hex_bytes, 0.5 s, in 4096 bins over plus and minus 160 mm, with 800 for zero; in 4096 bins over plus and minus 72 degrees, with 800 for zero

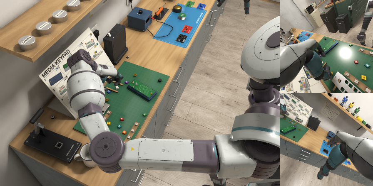R 486 692 1161, 0 100 0, -86 0 51, 119, tips 21 -14 152, 30 130 154, 6 130 155. L -143 960 839, 2 100 -4, -81 -1 -59, 24, tips 25 -27 133, 25 -89 135, 9 -54 93. Camera 1097, 1 77 64, 100 -1 0

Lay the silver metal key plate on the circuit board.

80080080080080080000080080080080080080080080080085FAAA9E57E37C5BFCC9F800800800800800800800800800
